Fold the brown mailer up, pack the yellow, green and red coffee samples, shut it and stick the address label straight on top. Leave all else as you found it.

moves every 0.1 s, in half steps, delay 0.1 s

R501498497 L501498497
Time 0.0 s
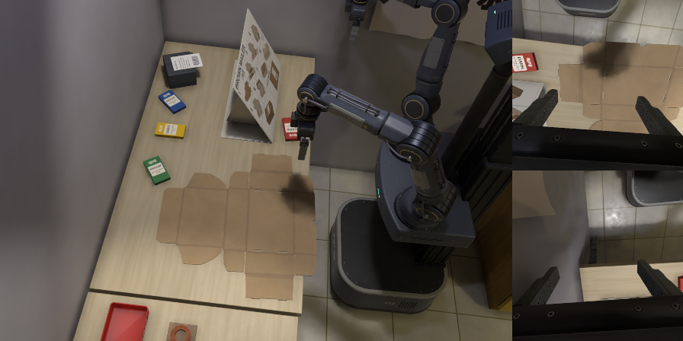C553 R618811653500600500493500400110e680748605 L563806508500600500493500400110e632753470

B501503500
B504511501
R501498497 L501500497 B508523502
B513535502
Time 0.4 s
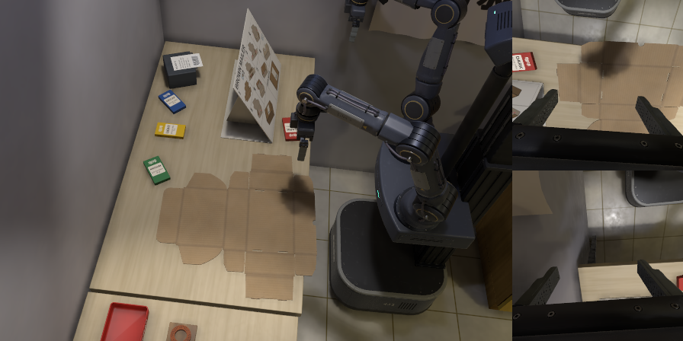C553 R616811649500600500493500400110e678748601 L562806505500600500493500400110e630753466

B517546503
B519553503
B521559504
B522562504
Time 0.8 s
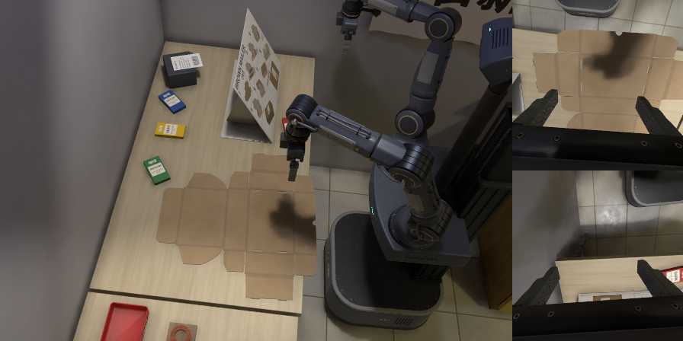C553 R606811628500600500494500400110e669748580 L552806482500600500494500400110e621753446

B524565504
B523564504
B522562504
B520557504
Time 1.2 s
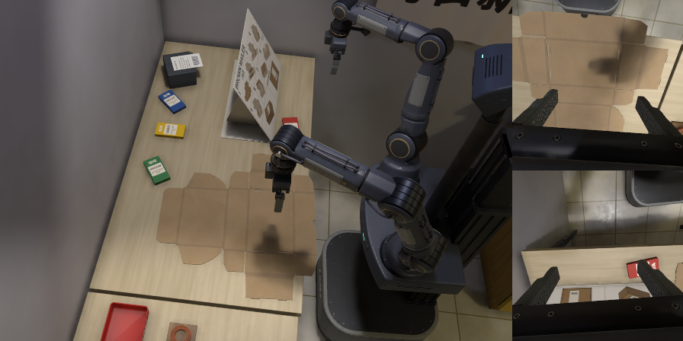C553 R593811601500600500495500400110e656748554 L542806455500600500495500400110e611753419

B517548503
B515540503
B511529502
B507517501
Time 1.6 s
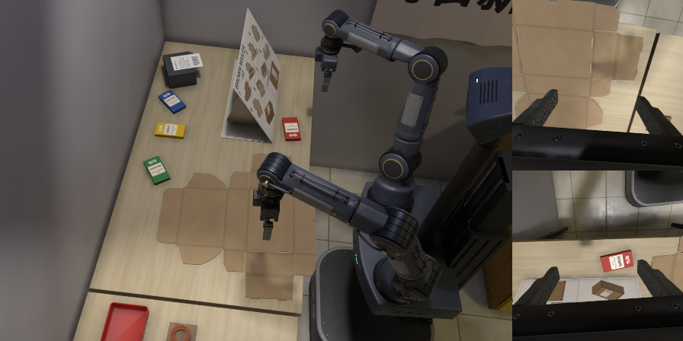C553 R585811583500600500496500400110e649748537 L535806437500600500496500400110e604753402

hold
hold
hold
hold
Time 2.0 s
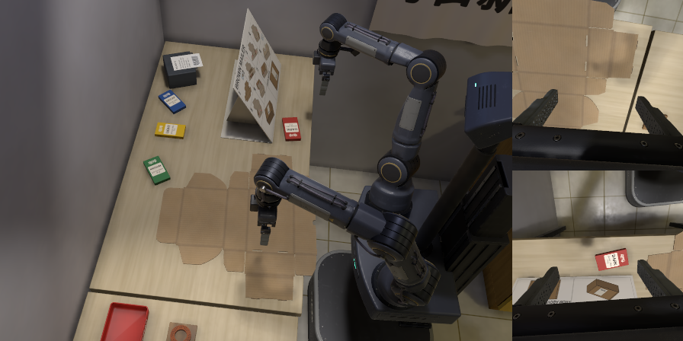C553 R585811582500600500496500400110e648748536 L534806436500600500496500400110e604753400

hold
R482522468500500500460 L490534507500500500460
R463546438500500500460 L476568519500500500460
R452560418500500500460 L469590523500500500460
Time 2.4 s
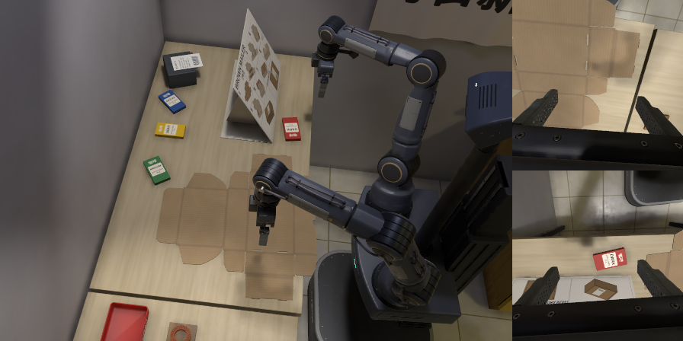C553 R581816576500600500496500400110e648749536 L532813438500600500496500400110e601754402

R452556420 L469586523
R454558419 L471586523
R453558422500500500460 L471586523
R453558422500498500460 L469586523500498500500
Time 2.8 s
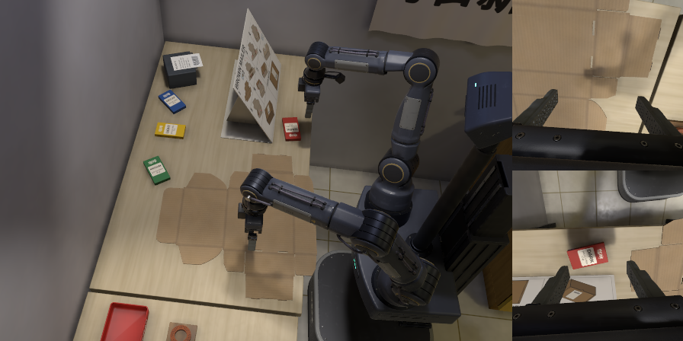C553 R571828560500600500496500400066e643749538 L525831443500600500496500400105e593759406

R453556422500498500460 L469584523500498500460
R452558420499500502460 L469586523501498502460
R451556423499500502463 L473580520501500502460
R446552426 L483552513501500502460
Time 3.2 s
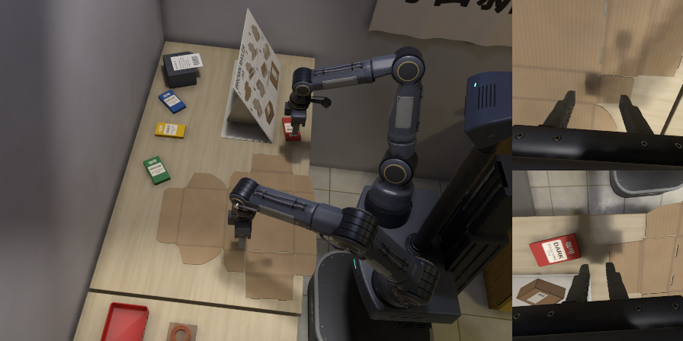C553 R561840544500600500496500400009e633752542 L519848448500600500497500400047e584766411

R435548431 L495520504500500500460
R421538441 L502498499500500500467
R410526455
R401516468
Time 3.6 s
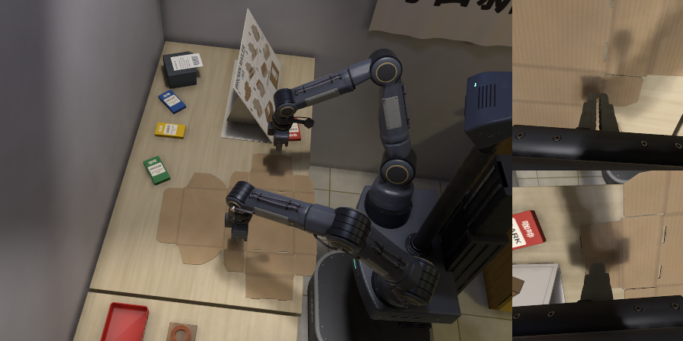C553 R544849532500600500496500400000e615758543 L518851449500600500497500400000e583768412

R398508479
R393506483
R402504484
R438502488
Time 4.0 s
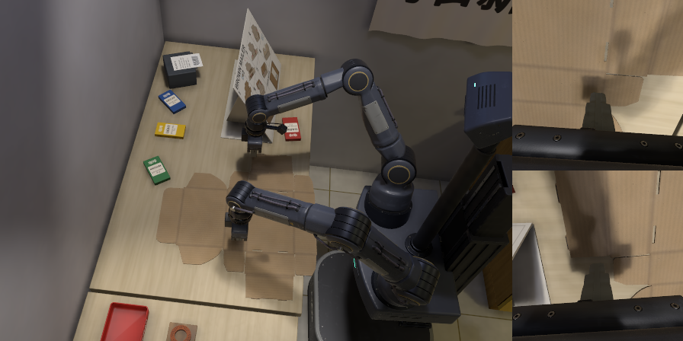C553 R523851528500600500496500400000e597768540 L518851449500600500497500400000e583768412

hold
R502496499
hold
hold
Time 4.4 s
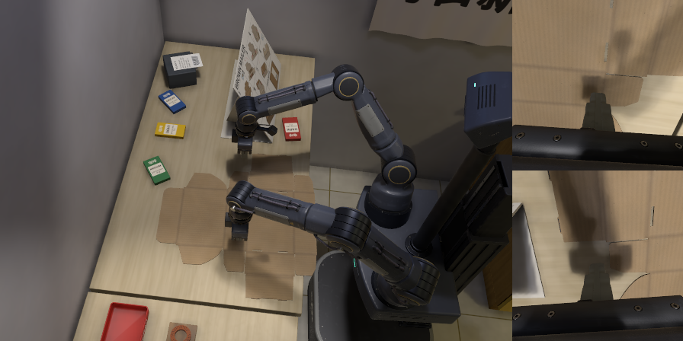C553 R520851528500600500496500400000e595769539 L518851449500600500497500400000e583768412

hold
hold
L501498498
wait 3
R500532494502498499500e485516506 L502518522508500500500
R497564490 L501540548515500500500
R495570491 L501552560516500499500
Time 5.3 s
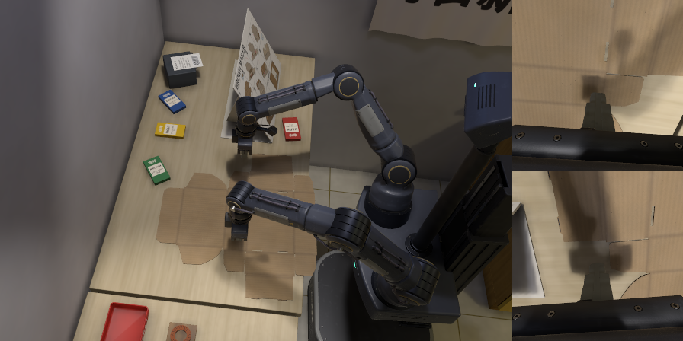C553 R520855527500600500497500400000e592772540 L518853451500600503497503400000e581769413

R498548492 L500548558515500502500
R501522496 L501536546513498501500
R501508498 L501528533511500501500
R501506498 L501522516
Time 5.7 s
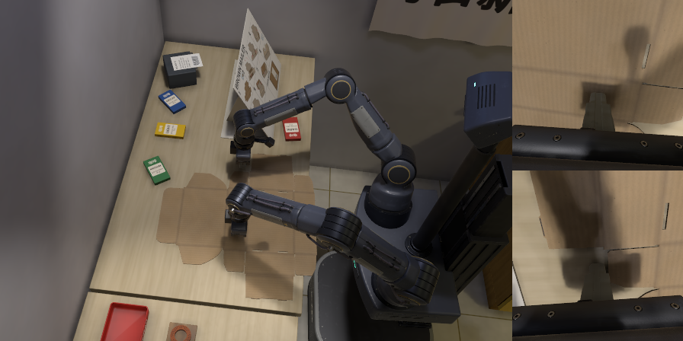C553 R519864526500600500497500400000e590774540 L517863462501599513497513401000e577774415

R502512493 L504520505
R502512491 L502512499
R501506487
R501500489
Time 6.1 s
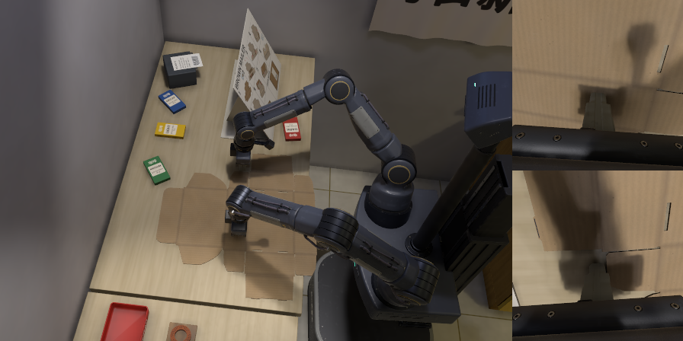C553 R519866525500600500497500400000e589775540 L517865464500599514497514401000e577775416

R501496489
R502490491496500501500
R502480491490498501500
R501474489477498500500
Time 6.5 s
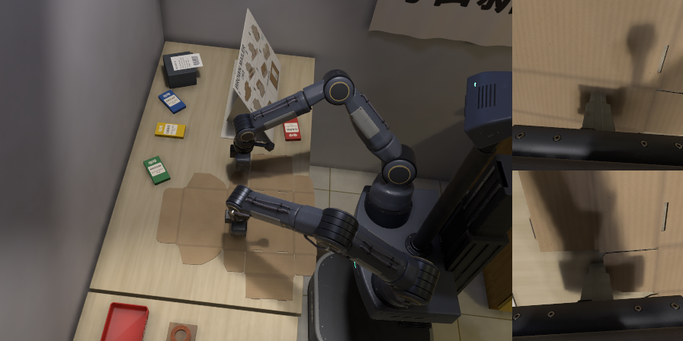C553 R519865524500600499497499400000e590774540 L517865464500599514497514401000e577775416

R500472485467500501500
R501470481461500501500
R501468473461500501500
R500468465465500502500
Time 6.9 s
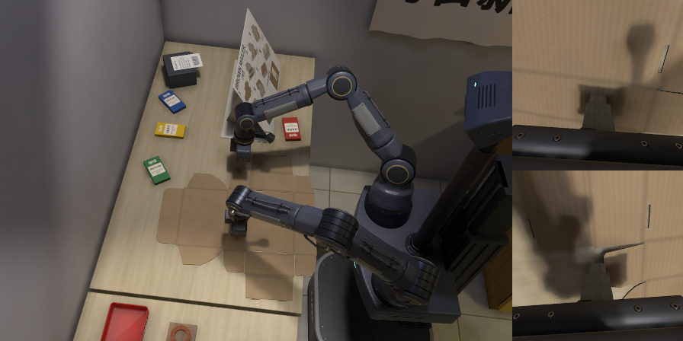C553 R519860522500598478497478403000e593776547 L517865464500599514497514401000e577775416

R499470454473500501500
R501474444484498501500
R501482431
R501494431
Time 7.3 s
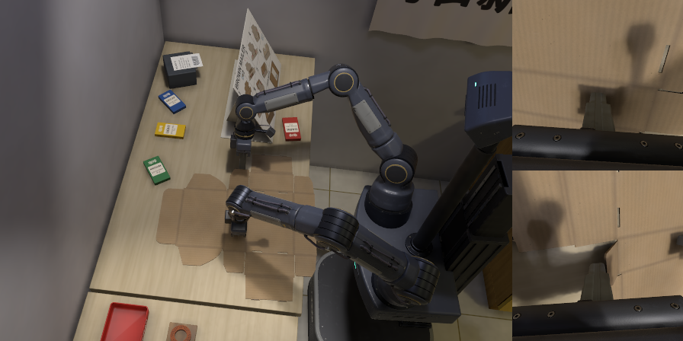C553 R519855514499593463498463407000e593776548 L517865463500599514497514401000e577775416

R500506427
R500522425
R498534428
R501536444
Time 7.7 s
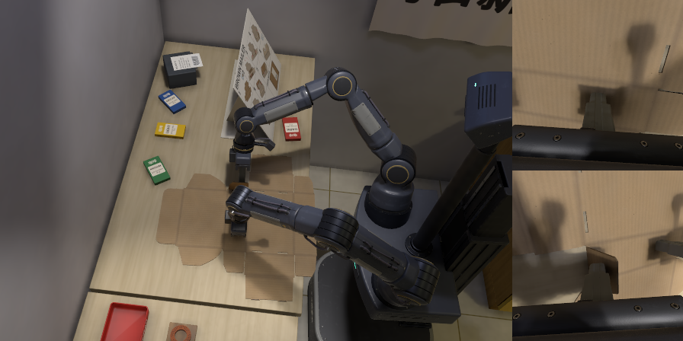C553 R518857499499593463498463407000e589776542 L517865463500599514497514401000e577775416

R500532463 L503502495
R501526481 L502488464498500499500
R502520491 L500478427492500500500
R503510497 L500480404490500501500
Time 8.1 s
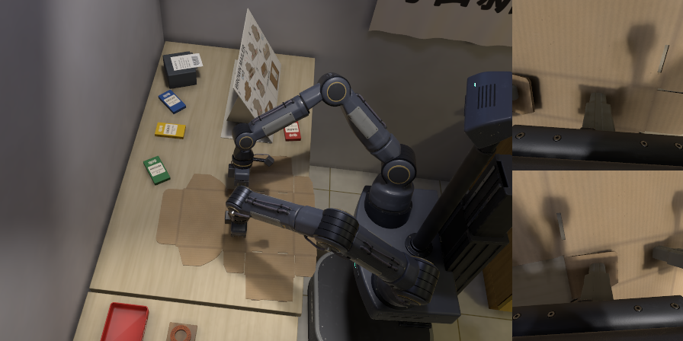C553 R518864493499593463498463407000e586778540 L517864459500599513497513401000e578773412

L499492401490500501500
L498502399492500500500
L498504399492500500500
L499504396490500501500
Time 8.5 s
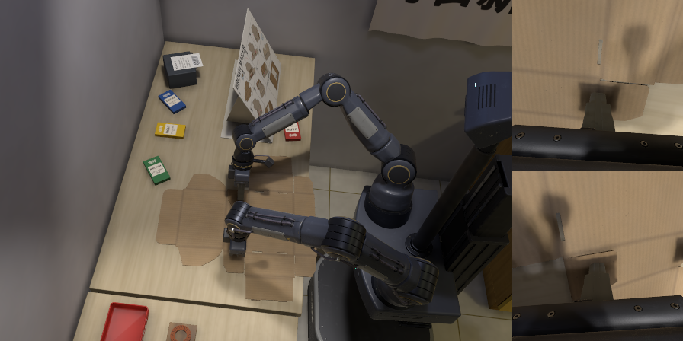C553 R518864492499593463498463407000e586778540 L517863439500600506497506400000e581769404

L500506404489500499500
L501510444494500500500
L501516481
L502512506
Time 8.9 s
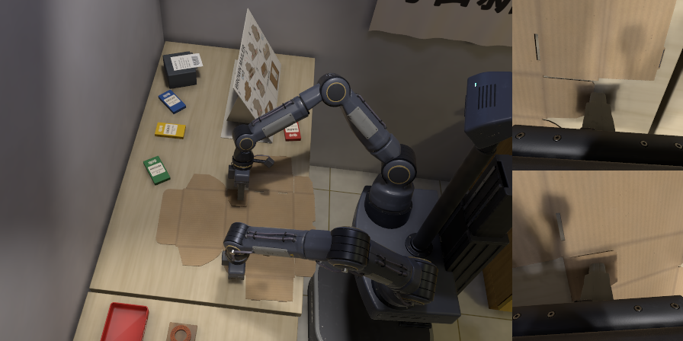C553 R518864492499593463498463407000e586778540 L516865424500600501497501400000e581769400

L501506510
L502502514
R503506497500500500500 L502500514
L502494514504500501500
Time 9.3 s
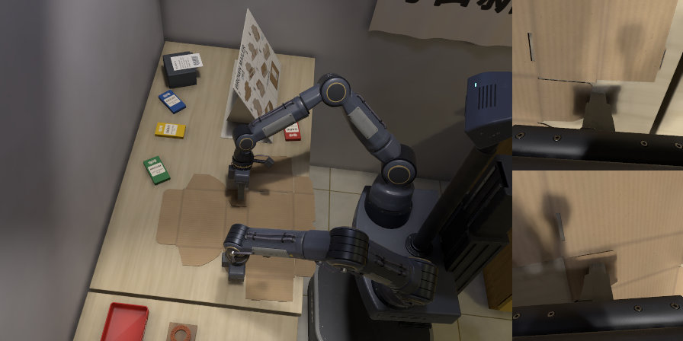C553 R518864492499593463498463407000e586778540 L516866424500600500497500400000e581769401

L502484516512500499500
L503476518525500499500
L502470520535500500500
L503470526542500501500
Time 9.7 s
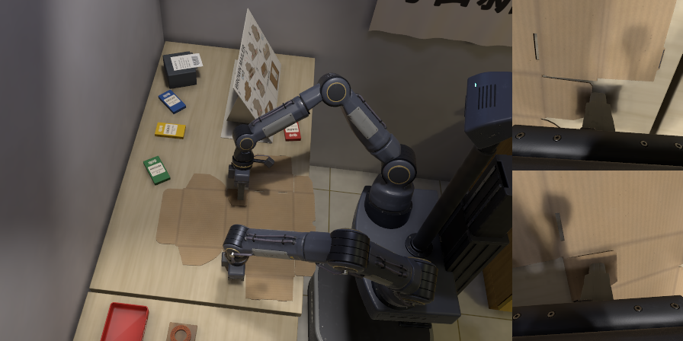C553 R518864493499593463498463407000e586778540 L516863425500600509498509400000e582769395

L503468532541502499500
L504470543535502498500
L504472551527500499500
L504478563516500499500
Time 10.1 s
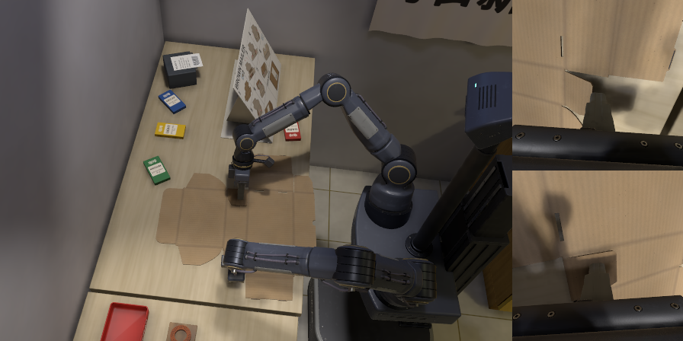C553 R518864493498593464497464407000e586778540 L516856429500595533498533406000e584769387

L504488572
L506504586
L504510578
L505520576
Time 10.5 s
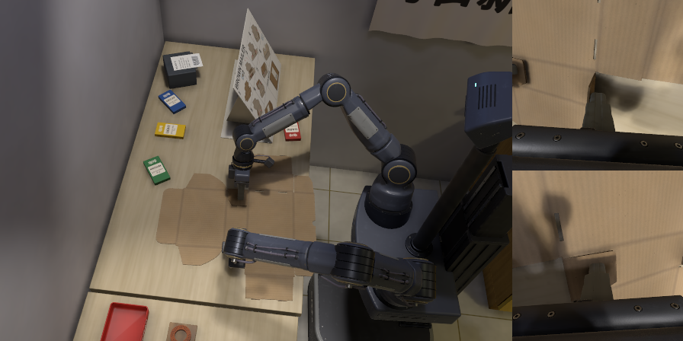C553 R518864493499593463498463407000e586778540 L517855443501593537497537407000e582770393

L503532570
L503534553
R503504497 L503532539
R503492495 L503526518
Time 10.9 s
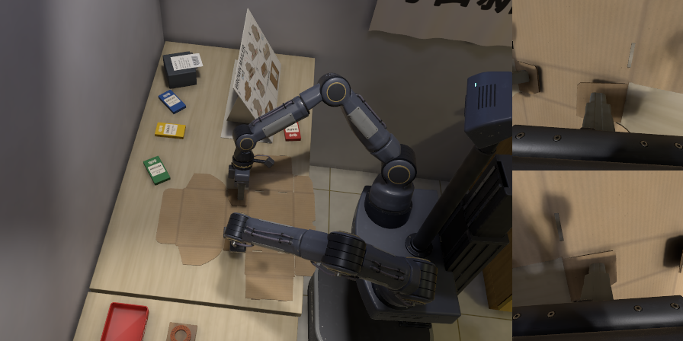C553 R518864493499593463498463407000e586778540 L517861455501593537498537407000e578773400

R502476493 L502520508
R501442489504500499500e510484493 L502512499
R505416495508500500500 L502508499
R526410511511500501500 L502496501
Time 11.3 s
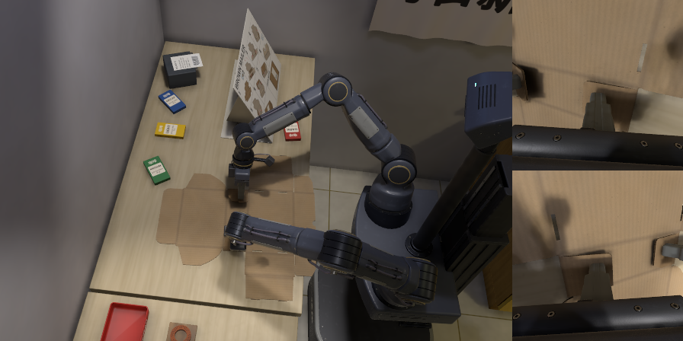C553 R518856491499594465497465406000e588774539 L517864457500593538498538407000e577773400

R553420533513500501500 L503478503
R571448561514500498500 L502444508498500501500
R581476579516500498500 L509420508494500502500
R582496589516500499500 L548440509490500501500
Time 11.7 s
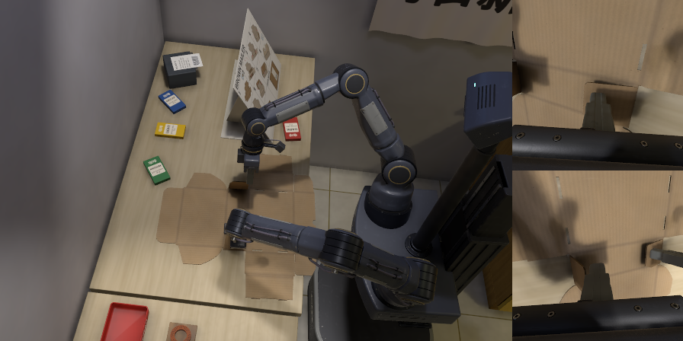C553 R529843500499596474497474404000e603763541 L517857458501593537498537407000e581770401

R581502585515500500500 L590478508487500499500
R584506582514500498500 L614498507487500499500
R588512575514500498500 L617502508486500502500
R595524556516500499500 L617510508485500500500
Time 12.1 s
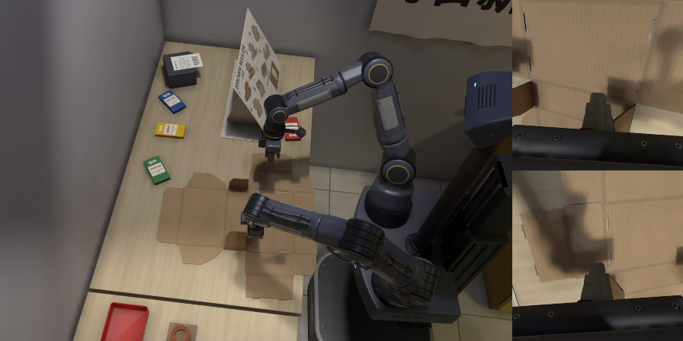C553 R546844518499599484497484401000e620756543 L535852460500596528498528404000e593759402

R600538538516500499500 L614522507487500499500e547472503
R595556521516500498500 L609534504487500499500
R584570509514500498500 L603544504487500499500
R554566501512498499500 L582540504489500499500
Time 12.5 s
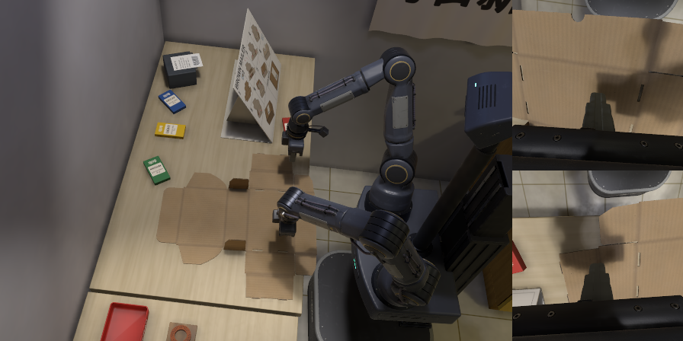C553 R565853525500600495497495400000e631752542 L558857462500598519498519402000e602754404

R527556499508498500500 L561532503494502500500
R508532498504500501500 L532518501
R504512499 L512506499498500501500
hold
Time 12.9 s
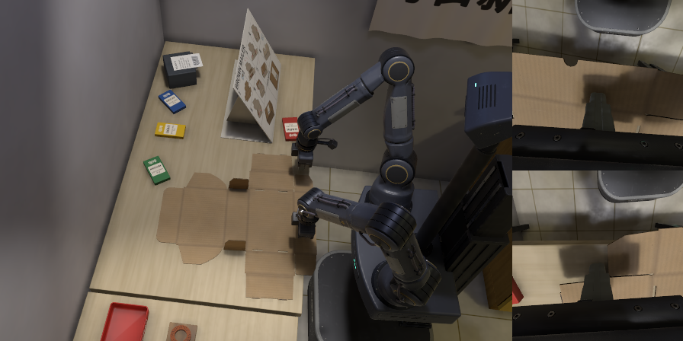C553 R571863525500600500497500400000e628753542 L569863462500599515497515401000e604753407

L502498499
R499500498 L502502499
R499512496 L502512501499500498500
R500522494 L502522501
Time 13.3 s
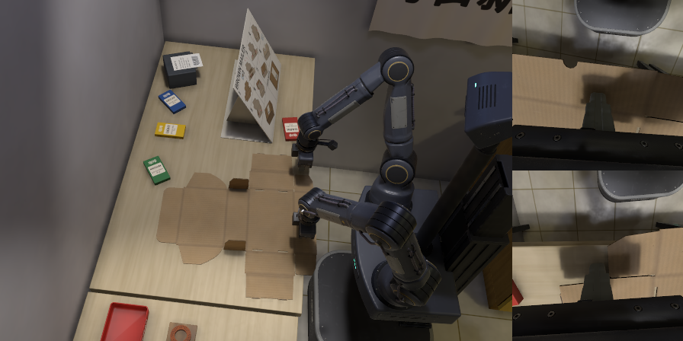C553 R570864525500600500497500400000e627754542 L569864462500599514497514401000e603753408

R502518491 L501518502
R501508489
R499502488
R499498490
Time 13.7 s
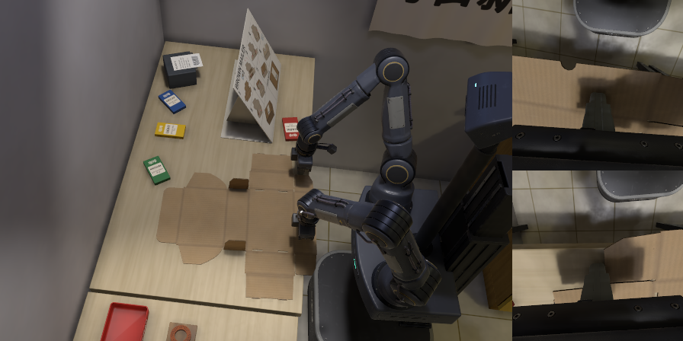C553 R570866523500600500497500400000e624754542 L569866463501599514497514401000e602754409

R500490492496500499500
R500482492490498501500
R501476489479500500500
R502472487467500501500
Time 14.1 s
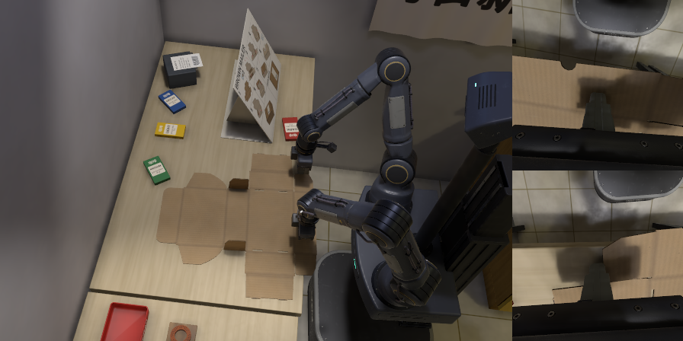C553 R570864523500600494497494400000e627754543 L569866463501599513498513401000e602754409

R501470481461500501500
R501470475461500501500
R500470465465500502500
R499472454473500501500
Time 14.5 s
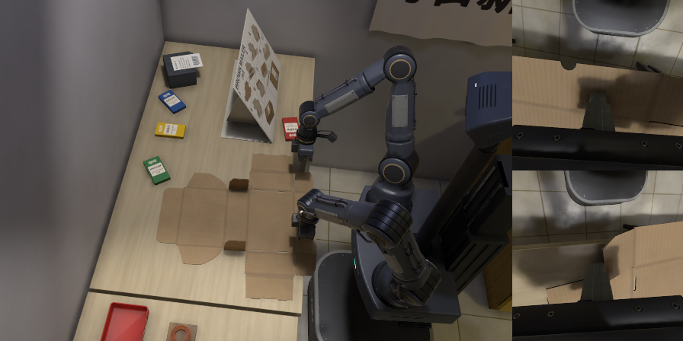C553 R570858520500595469497469405000e632754544 L569866462501599513498513401000e602754409

R500476442
R500482442
R500492435
R500506427
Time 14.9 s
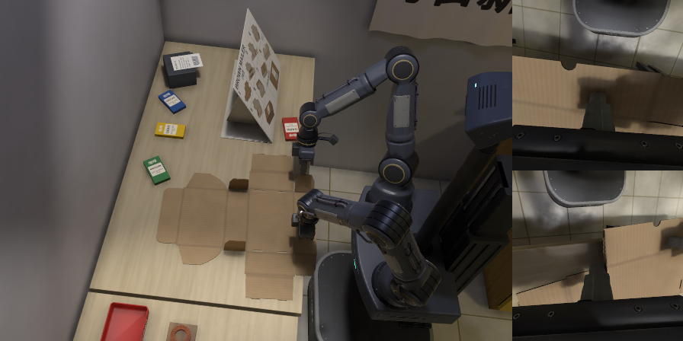C553 R570854508499593464497464407000e631753543 L569866462501599513498513401000e602754409

R499522423
R500534427e450516508
R501536446
R502530464 L501502496
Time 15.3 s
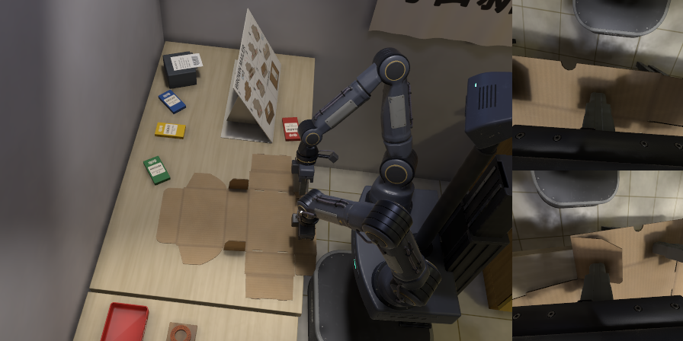C553 R570861494500593463497463407000e622756544 L569866462501599513498513401000e602754409

R501524481 L500490465498500501500
R502522491 L500478427494500500500
R501512498 L500480404492500500500
L498492399490500501500
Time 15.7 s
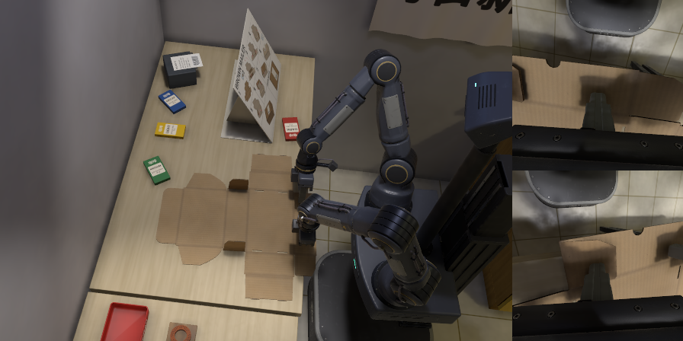C553 R569864491499593463497463407000e619757544 L569863451500599510498510401000e607751401

L498502399490500501500
L498506399489500499500
L499506401489500499500
L500506406490500501500
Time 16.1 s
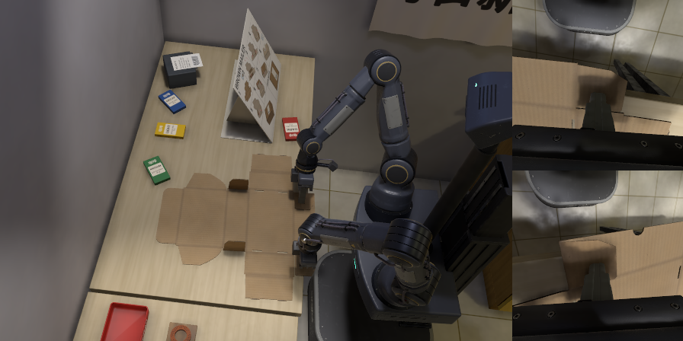C553 R569864491499593463497463407000e619757544 L568864430501600503498503400000e611750393

L502510441
L501514483
L500512506
L501506510
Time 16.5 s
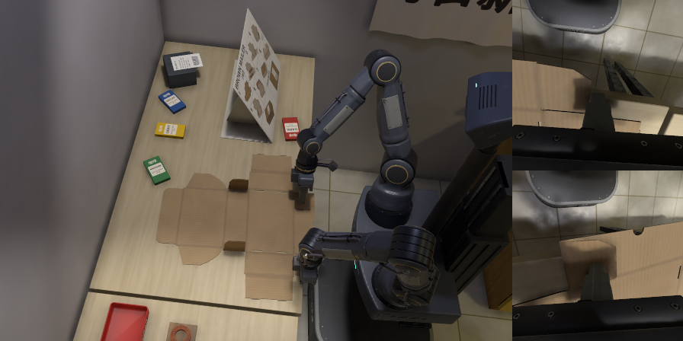C553 R569864491499593463497463407000e619757544 L568866423500600500498500400000e611751392

L501500512
L502500514
L502492514504500501500
L502484514510502499500
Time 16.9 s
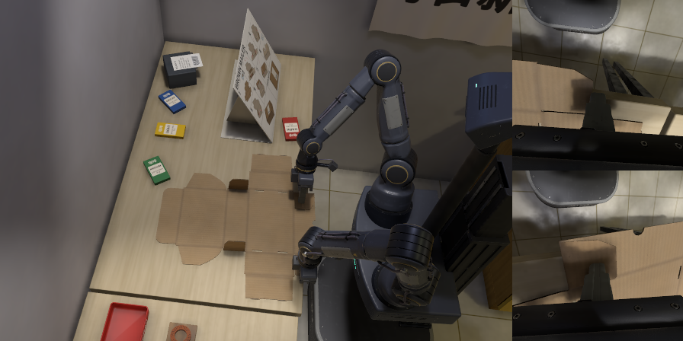C553 R569864492499593464497464407000e619757544 L568866423501600500498500400000e612750392

L500476515525502499500
L501472518537500500500
L501470525542498501500
L501470531540500501500
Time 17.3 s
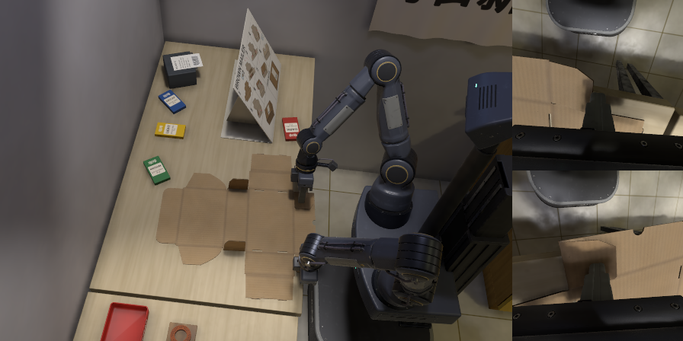C553 R569864492499593464497464407000e619757544 L568861425501598519498519402000e617750385

L501470539535500500500
L502472549527500501500
L502478560516500499500
L501488570
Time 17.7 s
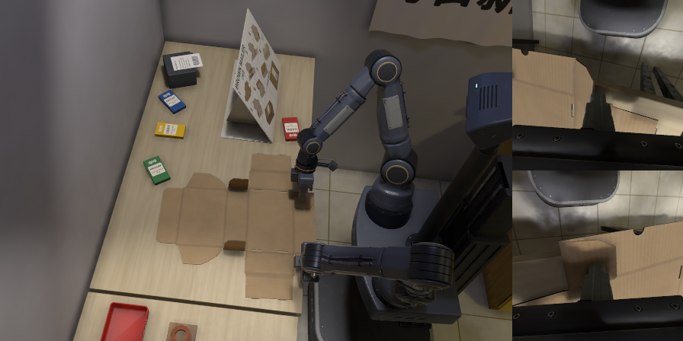C553 R569864492499593464497464407000e619757544 L568854431501593536498536407000e621750381

L502506580
L503510576
L505522576
L504532572
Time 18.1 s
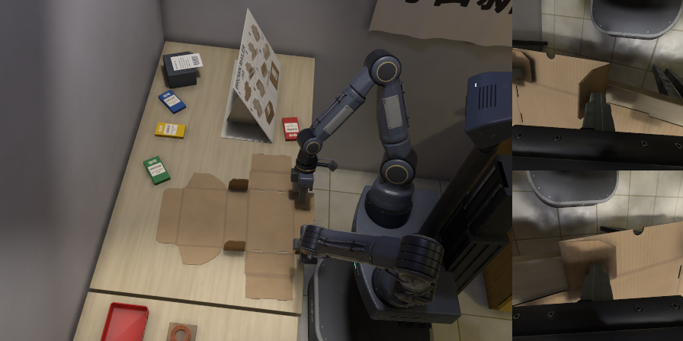C553 R569864492499593464497464407000e619757544 L569857448502593537498537407000e613751388

L503534553
L502530537
R503494495 L501526516
R502476491 L502522506
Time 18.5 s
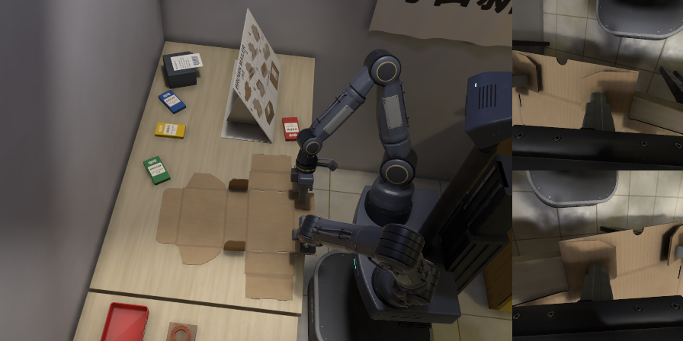C553 R569864492499593464497464407000e619757544 L569863456502593537498537407000e605753394

R501444489502498501500 L502512499
R498416492507500502540 L502508499
R479404498514500504540 L502496501
R455414509517502508540 L501478504
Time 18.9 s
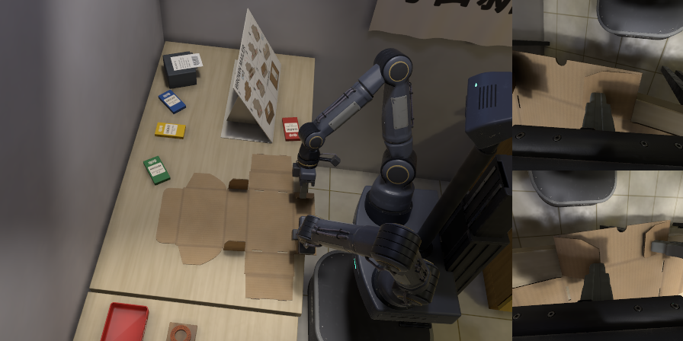C553 R568849490498595468498468405000e628753541 L569864456501593537498537407000e605753394

R424444524519502509540 L502444508496500501500
R409482538520502511540 L504416507492500500500
R400504543520502511540 L513412502485500500500
R402512543520502511540 L527422494479500498500
